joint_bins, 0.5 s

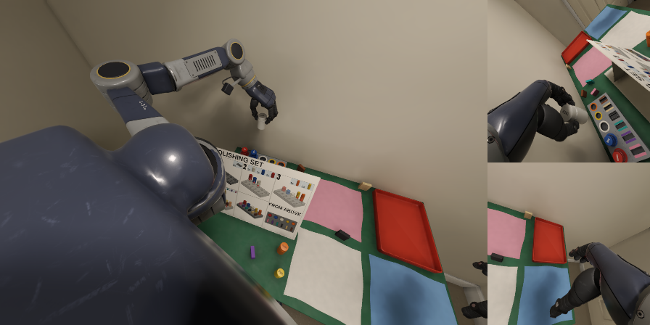R joints 60 57 -63 119 44 -98 34, 460 -239 310, 0 0 -100, 100 0 0, 96, tips 15 -12 123, 21 106 124, 4 106 125, -13 107 122, -28 104 102. L joints 85 99 -91 79 131 -70 -74, 458 427 343, 12 7 -99, -51 86 0, 27, tips 15 -26 124, 24 -67 125, 6 -67 125, -10 -43 56, -22 -42 51. Torso joints 663. Base. Head 52 52. Camera 79 60 737, 38 48 -79, 79 -62 0

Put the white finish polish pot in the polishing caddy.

128 128 128 128 128 128 128 255 128 128 128 128 128 128 128 128 128 128 128 128 128 128 128 125 116 120 127 117 144 135 31 128 128 128 128 128 128 128 128 128 128 128 128 128 128 128 128 128 128 128 128 128
